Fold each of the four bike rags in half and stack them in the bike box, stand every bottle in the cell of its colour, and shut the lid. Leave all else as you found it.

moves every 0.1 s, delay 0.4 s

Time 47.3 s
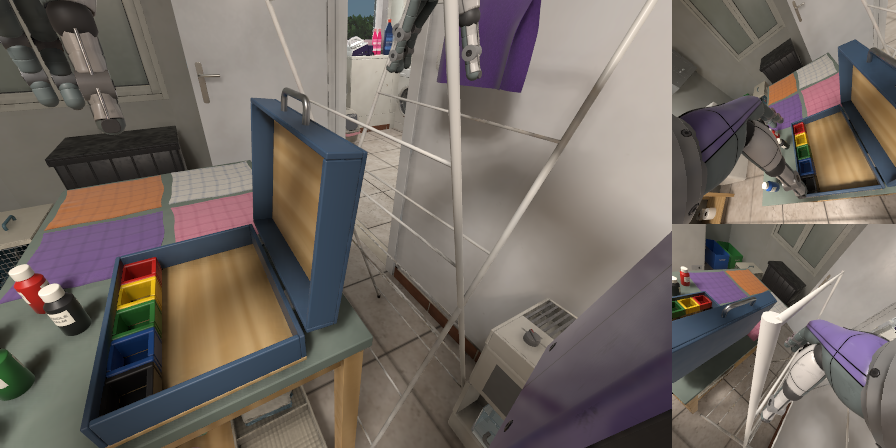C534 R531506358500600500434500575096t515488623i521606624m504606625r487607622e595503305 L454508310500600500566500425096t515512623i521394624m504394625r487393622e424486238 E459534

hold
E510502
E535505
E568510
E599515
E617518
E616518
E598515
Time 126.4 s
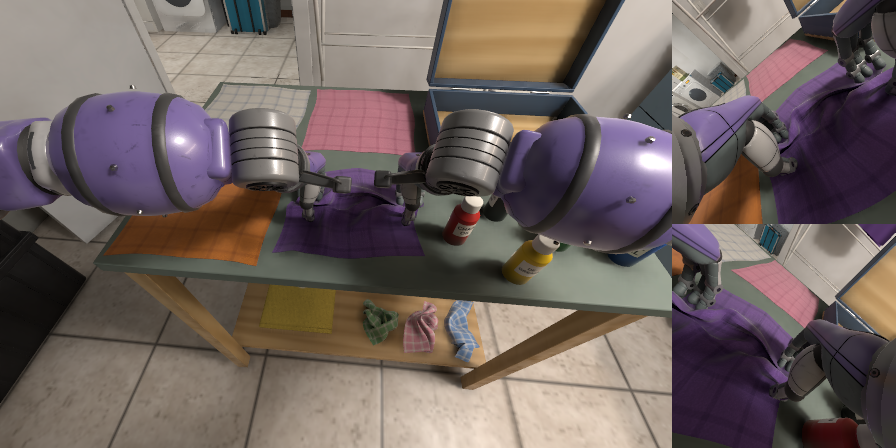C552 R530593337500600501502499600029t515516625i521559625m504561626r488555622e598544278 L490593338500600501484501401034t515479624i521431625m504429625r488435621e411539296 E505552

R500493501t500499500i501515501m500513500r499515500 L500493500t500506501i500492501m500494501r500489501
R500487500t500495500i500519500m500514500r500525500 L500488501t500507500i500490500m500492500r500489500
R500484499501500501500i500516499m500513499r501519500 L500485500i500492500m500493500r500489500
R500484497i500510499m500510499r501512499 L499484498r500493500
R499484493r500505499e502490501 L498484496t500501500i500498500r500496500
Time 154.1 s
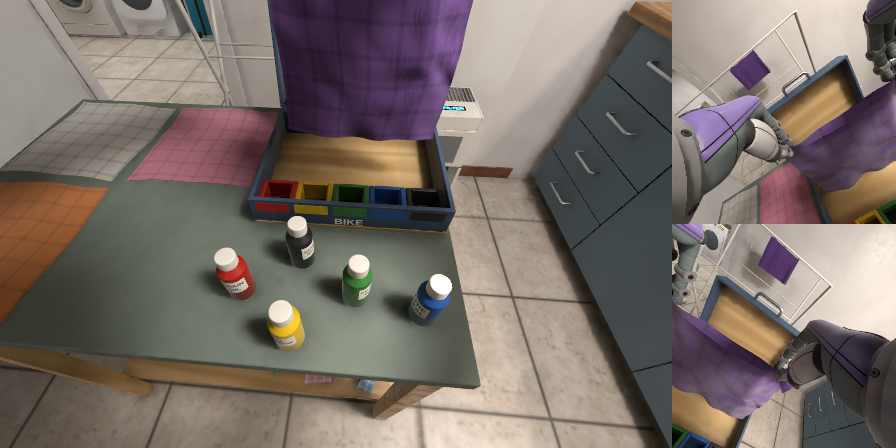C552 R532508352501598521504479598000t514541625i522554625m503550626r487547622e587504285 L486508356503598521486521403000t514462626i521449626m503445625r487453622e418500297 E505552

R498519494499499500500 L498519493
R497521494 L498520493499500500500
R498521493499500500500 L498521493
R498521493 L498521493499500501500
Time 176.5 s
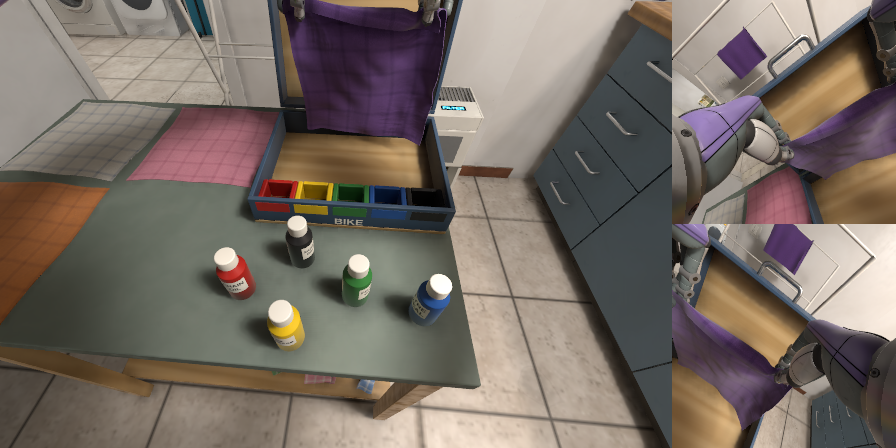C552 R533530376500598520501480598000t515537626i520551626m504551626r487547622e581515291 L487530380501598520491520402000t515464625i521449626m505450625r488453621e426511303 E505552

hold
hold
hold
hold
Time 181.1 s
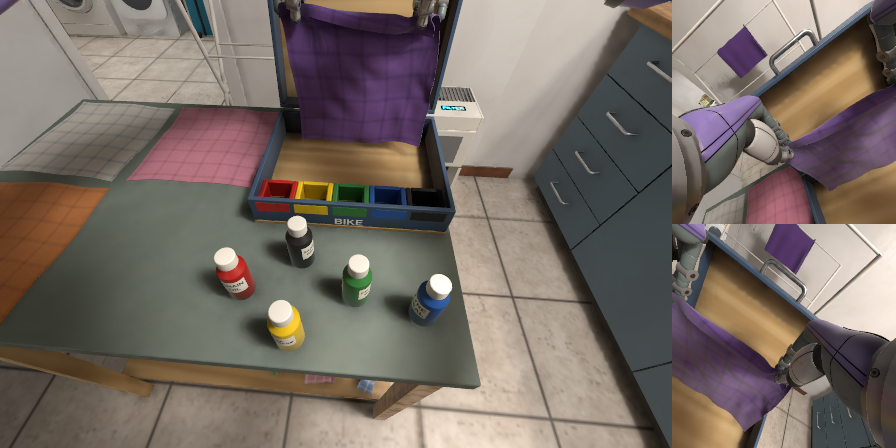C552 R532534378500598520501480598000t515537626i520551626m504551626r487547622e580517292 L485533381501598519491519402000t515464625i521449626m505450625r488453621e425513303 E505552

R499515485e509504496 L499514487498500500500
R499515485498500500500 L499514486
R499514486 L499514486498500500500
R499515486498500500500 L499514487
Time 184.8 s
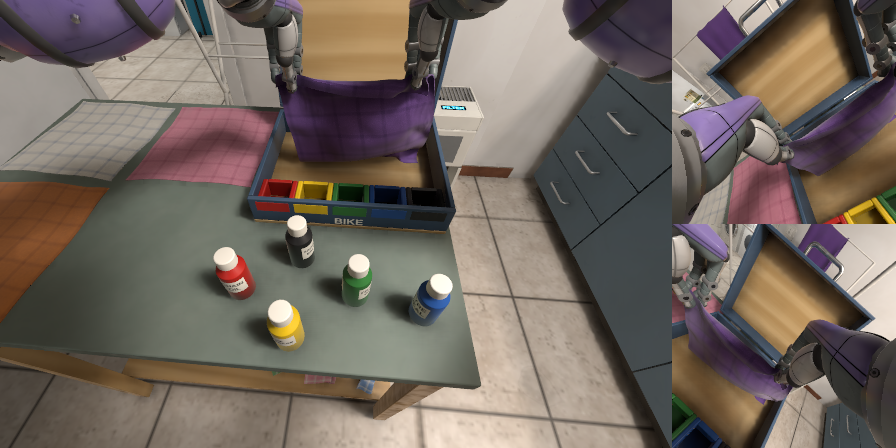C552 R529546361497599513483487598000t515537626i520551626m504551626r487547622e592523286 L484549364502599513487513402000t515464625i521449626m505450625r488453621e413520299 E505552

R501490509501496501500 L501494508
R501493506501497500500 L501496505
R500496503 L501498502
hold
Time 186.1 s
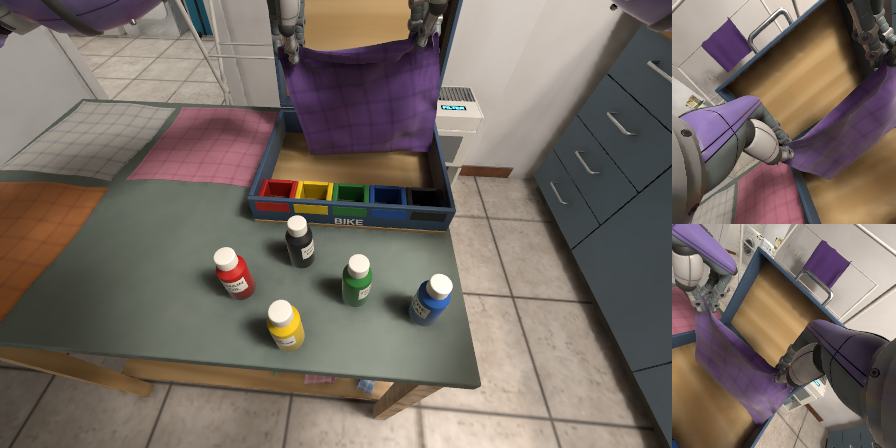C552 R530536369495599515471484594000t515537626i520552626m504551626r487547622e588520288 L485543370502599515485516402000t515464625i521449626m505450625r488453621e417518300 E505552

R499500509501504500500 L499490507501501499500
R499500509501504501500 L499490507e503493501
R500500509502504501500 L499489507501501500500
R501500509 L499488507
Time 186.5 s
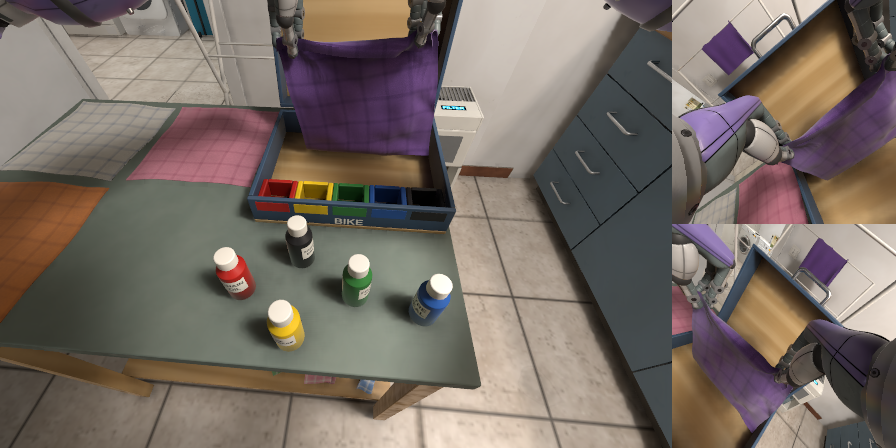C552 R530536371496599516474483595000t515537626i520552626m504551626r487547622e587520289 L484540372502599516484516403000t515464625i521449626m505450625r488453621e418517301 E505552

R501500510501502500500 L499489508501501500500
R500500510 L499491509
R501500510501500500500 L500493509502500499500
R501501511501500500500 L501494510
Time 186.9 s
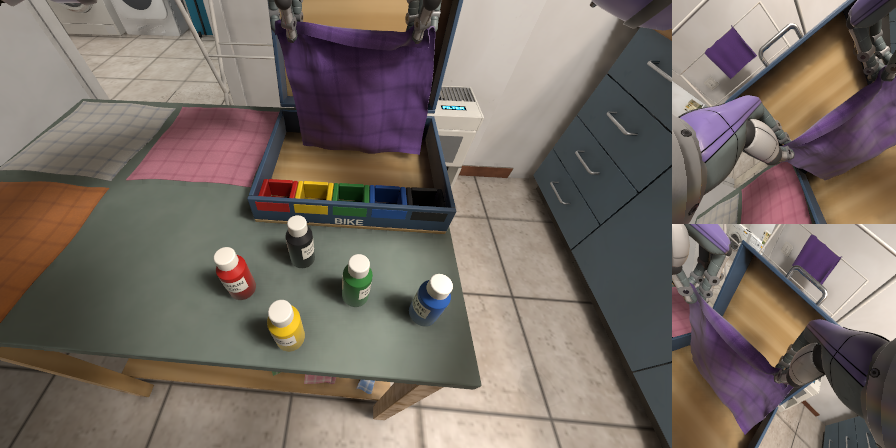C552 R530536375496598518480481596000t515537626i520552626m504551626r487547622e585520290 L484536375503598517483517403000t515464625i521449626m505450625r488453621e419514301 E505552

R501502510501500500500 L501497511
R501504508 L500500512501501500500
R501506506501500500500e499501500 L500502512
R500509504e501502499 L501504510501500500500
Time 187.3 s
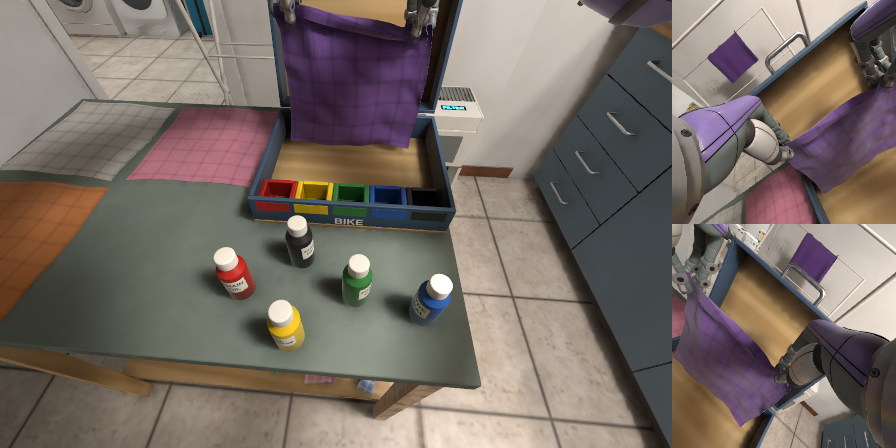C552 R530536379496598519481480596000t515537626i520552626m504551626r487547622e582519292 L484532379504598518482519403000t515464625i521449626m505450625r488453621e421513302 E505552

R501510502 L501507506
R501510499 L500511503
R500506496 L499510501
R499505492 L499509497
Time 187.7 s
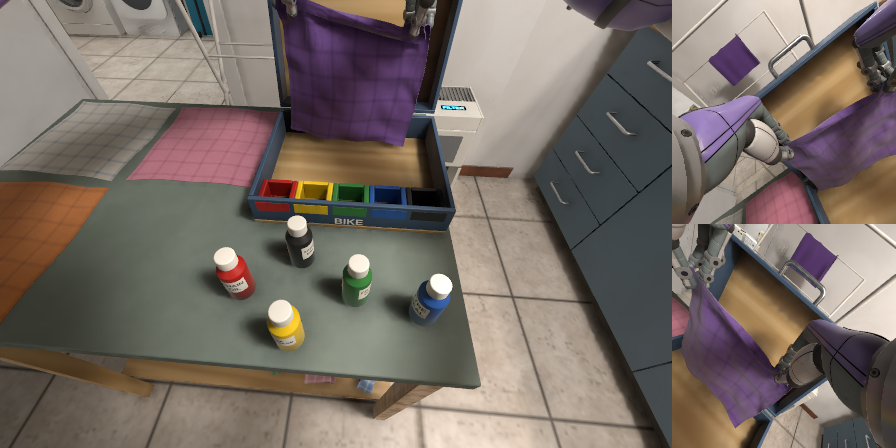C552 R530538383496598520481479596000t515537626i520552626m504551626r487547622e580520293 L484532384504598520481520404000t515464625i521449626m505450625r488453621e424513303 E505552

R499503490 L499506493
R499501490499500500500 L499503490
R499501489 L499502488499500500500
R499501489 L499501487
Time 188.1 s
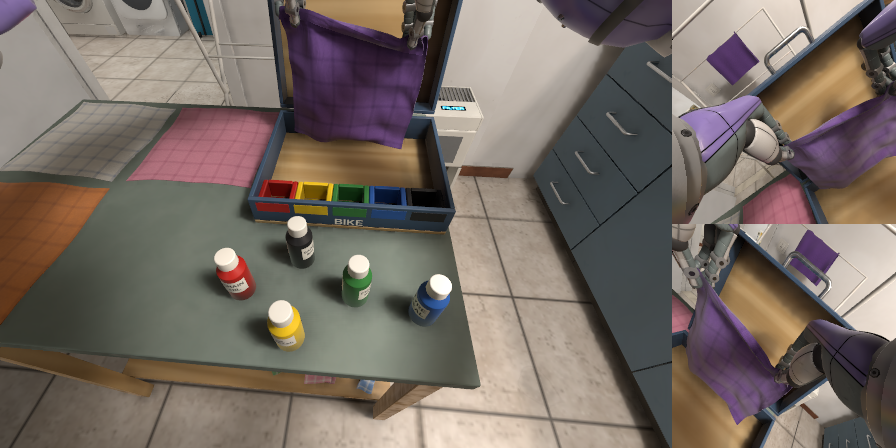C552 R530542382496598521481479596000t515537626i520552626m504551626r487547622e581522292 L484535386504598520481521404000t515464625i521449626m505450625r488453621e425515303 E505552

R500501489 L499501487
R499501490499500499500 L499501488
R499501492 L499501490499500500500
R500501494499500500500 L499501493
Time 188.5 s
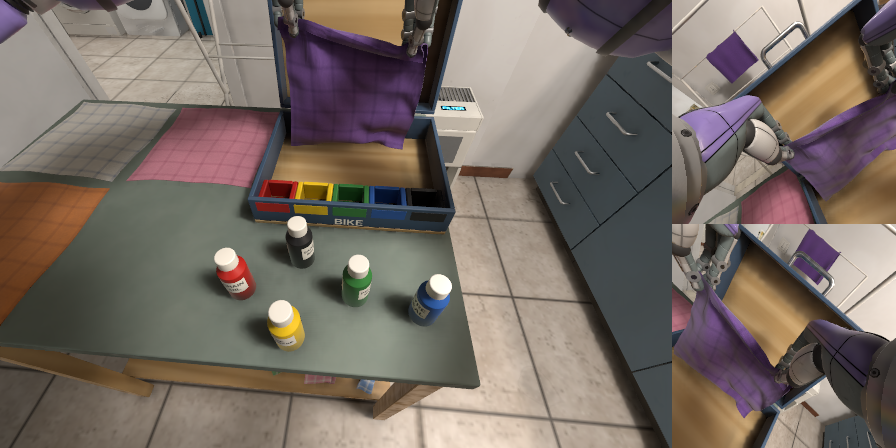C552 R530543378496598520481480596000t515537626i520552626m504551626r487547622e584523291 L484537382504598520482520404000t515464625i521449626m505450625r488453621e422517302 E505552

R500501496 L499501495e496497498
R500500498e502497499
hold
hold
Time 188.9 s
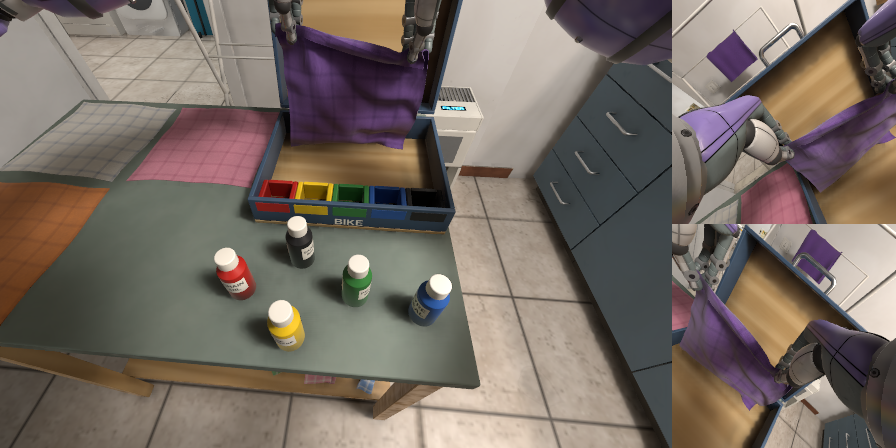C552 R529543374497598519481480596000t515537626i520552626m504551626r487547622e586523290 L484538377504598519482520404000t515464625i521449626m505450625r488453621e419517301 E505552

hold
hold
hold
hold
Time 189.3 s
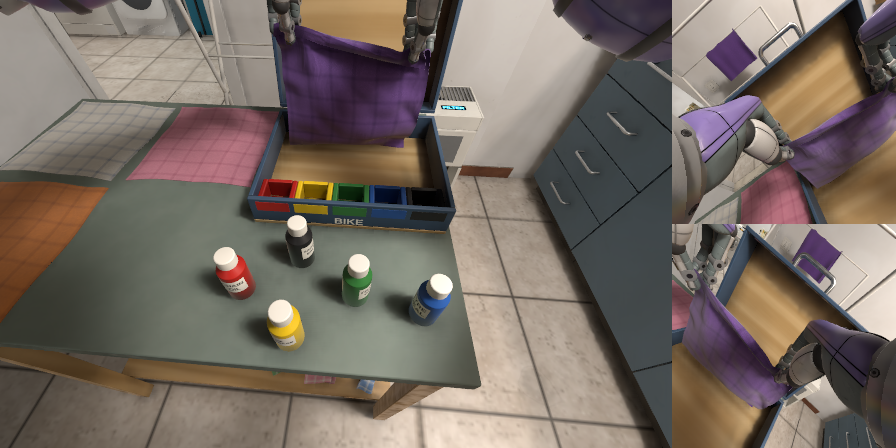C552 R529543373496598519481481596000t515537626i520552626m504551626r487547622e587522289 L483537376504598519482520404000t515464625i521449626m505450625r488453621e417516300 E505552

hold
hold
hold
R500499499 L500500499
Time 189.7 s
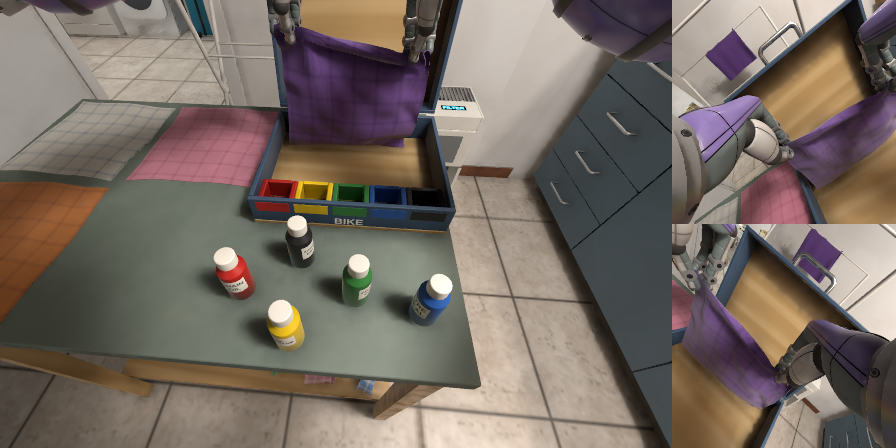C552 R529543373496598519481481596000t515537626i520552626m504551626r487547622e587522289 L483538376504598519482519404000t515464625i521449626m505450625r488453621e418516300 E505552

R500498497
R500496496 L500500498
R500495495 L500500497
R500494494 L500501496
R500494494 L500501496
R500495495 L500500497
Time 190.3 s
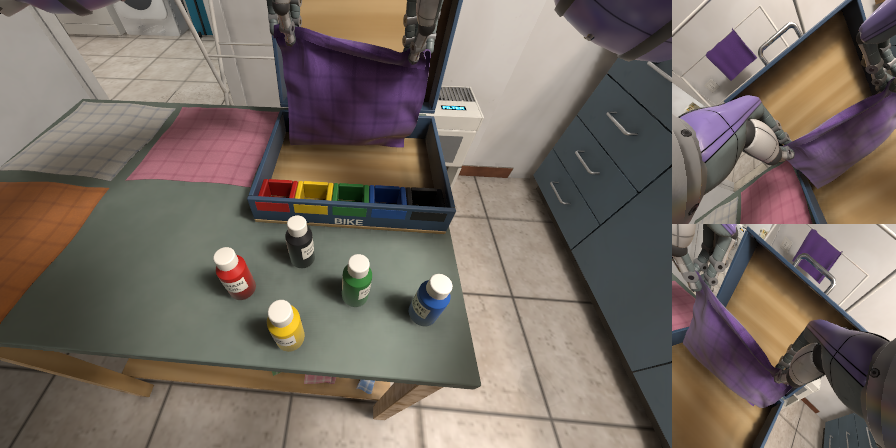C552 R529543372496598519481481596000t515537626i520552626m504551626r487547622e587522289 L483538375504598519482519404000t515464625i521449626m505450625r488453621e417516300 E505552

R500496496 L500500498
R500497497 L500500498
R500497497
hold
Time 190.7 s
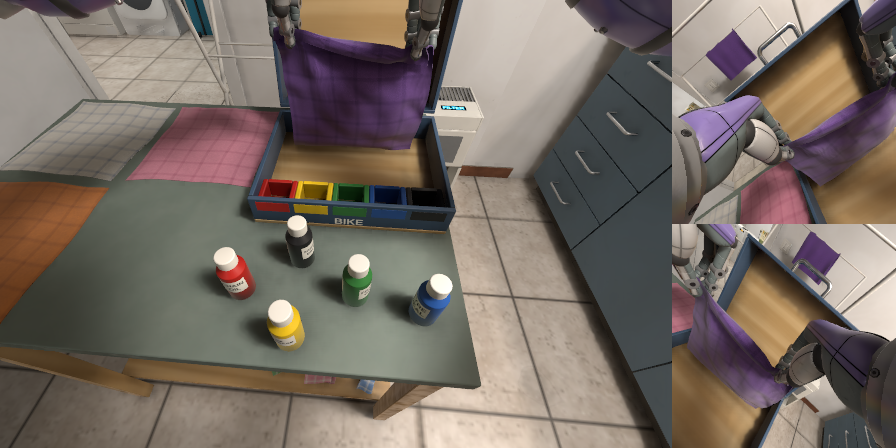C552 R529540369496598519481481596000t515537626i520552626m504551626r487547622e588521288 L483538374504598519482519404000t515464625i521449626m505450625r488453621e417516300 E505552

L500501500
hold
L500500500
hold
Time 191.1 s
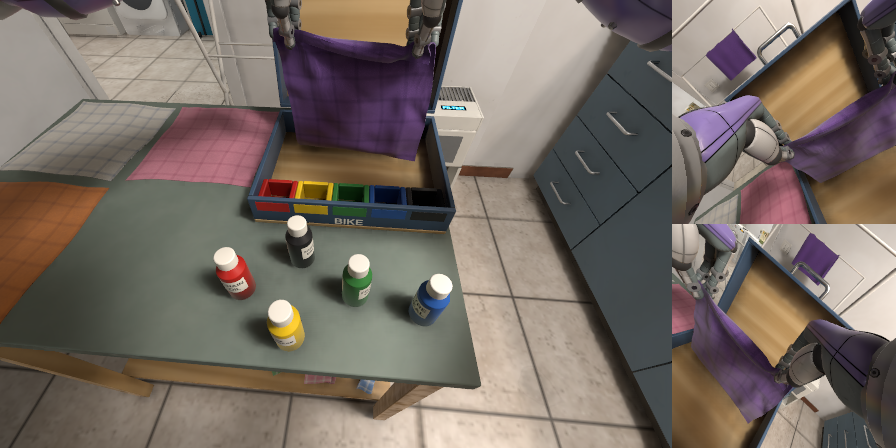C552 R529539368496598519481481596000t515537626i520552626m504551626r487547622e589521288 L483538373504598519481519404000t515464625i521449626m505450625r488453621e416516300 E505552

hold
hold
hold
hold
hold
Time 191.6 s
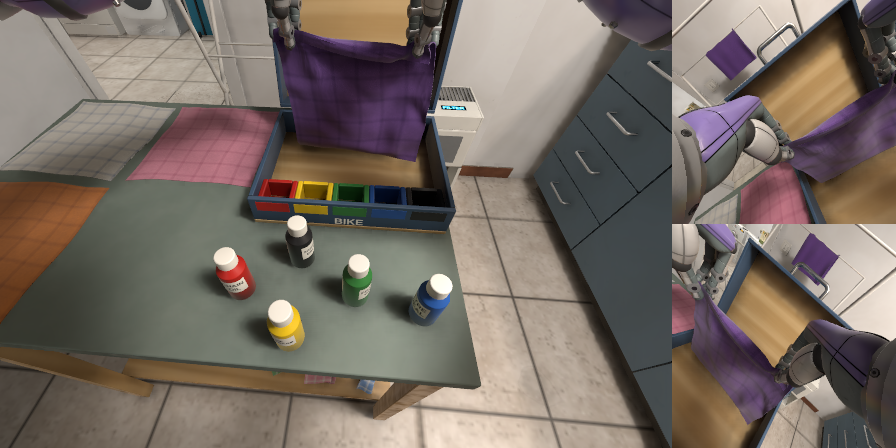C552 R529539368496598519481481596000t515537626i520552626m504551626r487547622e589521288 L483538373504598519482519404000t515464625i521449626m505450625r488453621e416516300 E505552

hold
R499499501 L498501499
R497498502 L496502498499500501500
R496496502 L493503497
R496495502 L493503496499500500500
R495495502 L494505494498500500500
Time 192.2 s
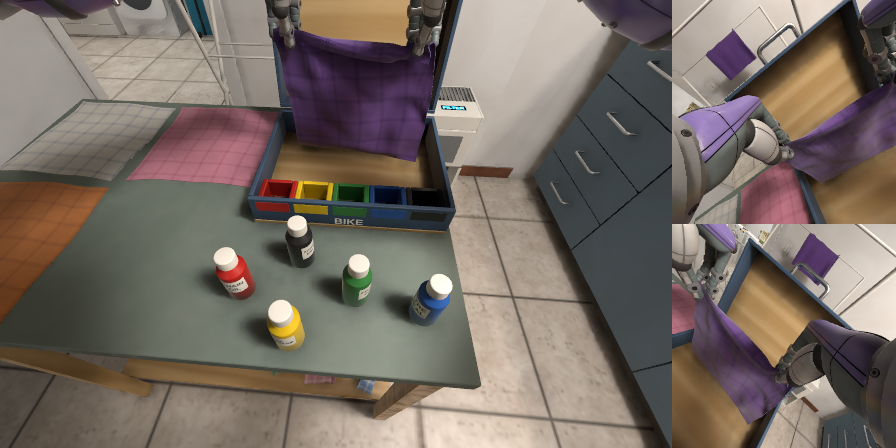C552 R529539368496598519481481596000t515537626i520552626m504551626r487547622e589521288 L483538373504598519481519404000t515464625i521449626m505450625r488453621e416516300 E505552

R495496502 L495507494
R495497502 L496509494
R495499500 L498510493499500500500
R495501498 L498510492
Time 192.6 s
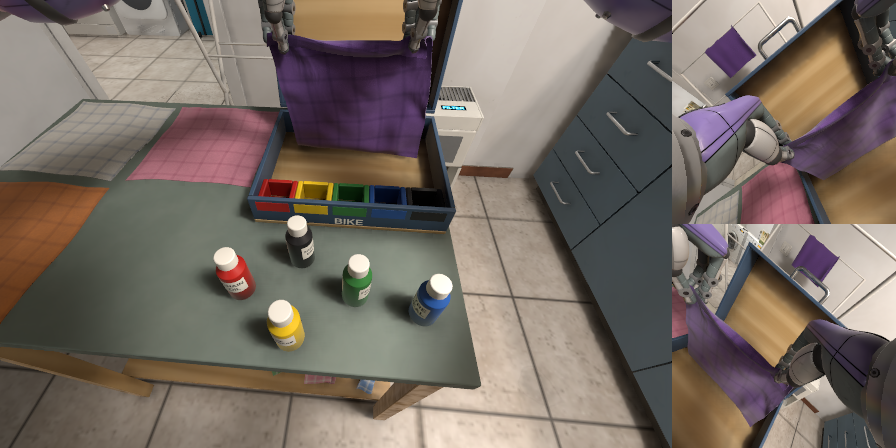C552 R528537369496598519481481596000t515537626i520552626m504551626r487547622e587520289 L481539371504598517481518403000t515464625i521449626m505450625r488453621e414517299 E505552

R496503496 L498510492499500500500
R496505496499500500500 L499510493499500500500
R497505495 L499510493499500501500
R496505495 L499509493499500501500
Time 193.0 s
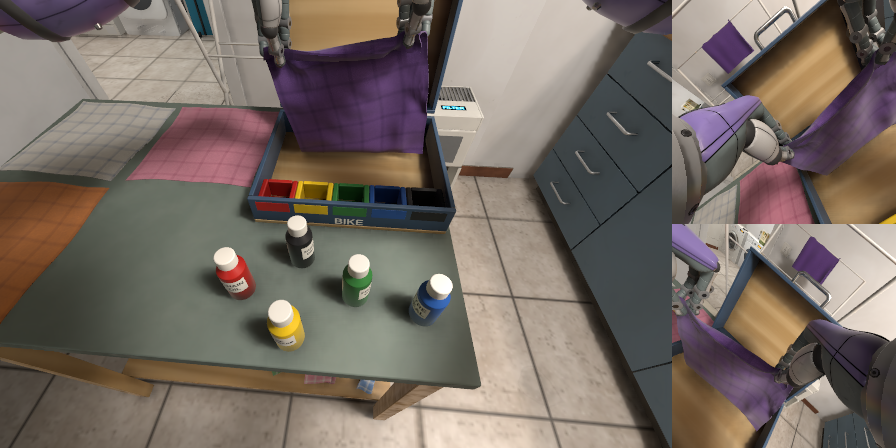C552 R525536369496598519481481596000t515537626i520552626m504551626r487547622e585519290 L479543368503599516481516403000t515464625i521449626m505450625r488453621e412518297 E505552

R497504496 L499508494499500500500
R498503497499500500500 L499506496
R499502498 L499504497
hold
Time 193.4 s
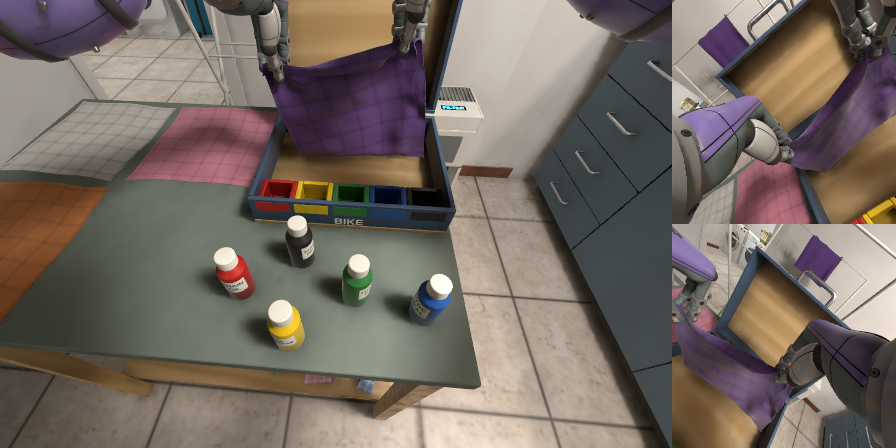C552 R524538367496598518481482597000t515537626i520552626m504551626r487547622e585520290 L479547365502599515481515403000t515464625i521449626m505450625r488453621e410520296 E505552

hold
hold
hold
hold
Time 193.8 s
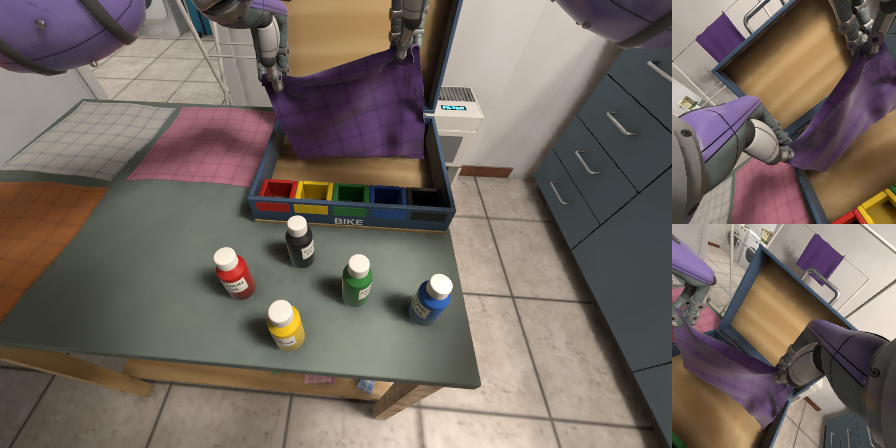C552 R523539366496598517481483597000t515537626i520552626m504551626r487547622e586520290 L478550363503599514481514403000t515464625i521449626m505450625r488453621e408522296 E505552

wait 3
R500500498 L500501499
R499501495 L500501498
R500502492 L500502497499500500500
R500502491499500500500 L500502496
R500502490 L500502496
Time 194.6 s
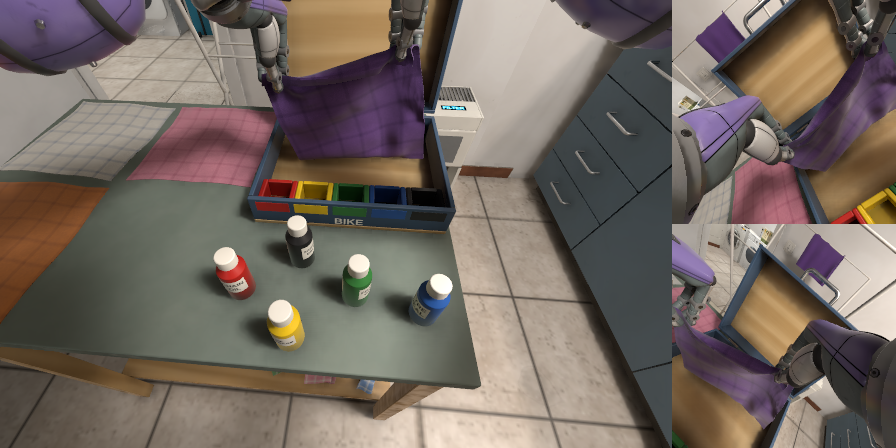C552 R523539366496598517481483597000t515537626i520552626m504551626r487547622e586520290 L478550363503599514481514403000t515464625i521449626m505450625r488453621e408522296 E505552

R499502489 L499502496499500500500
R499502490499500499500 L499503496
R499501491 L500503496
R499501493 L500502497
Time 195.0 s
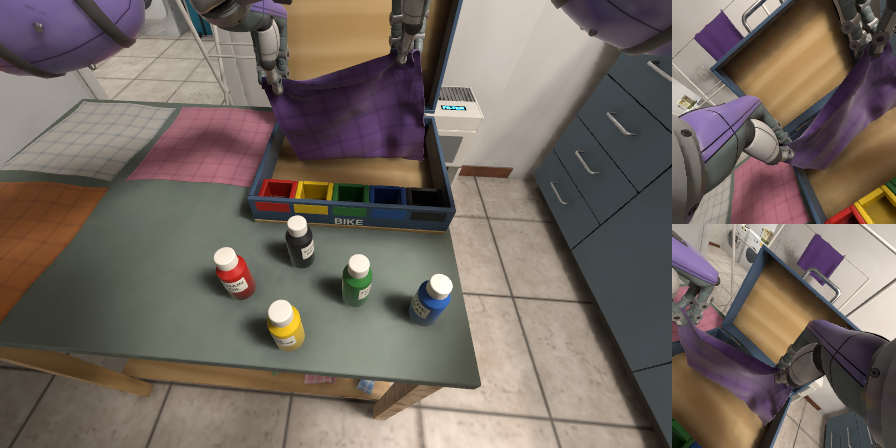C552 R523540363496599517481483597000t515537626i520552626m504551626r487547622e587521289 L478550362503599513481513403000t515464625i521449626m505450625r488453621e408522295 E505552

R500501495
hold
hold
hold
